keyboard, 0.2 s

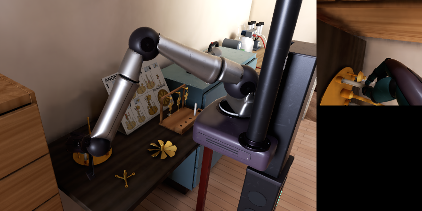R -294 642 806, 2 60 80, -100 -1 3, 0, tips 17 36 125, 16 56 126, 6 44 67, -10 41 60, -21 40 55. Base. Camera 740, 1 49 87, 100 -2 0

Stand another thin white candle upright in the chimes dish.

> f5
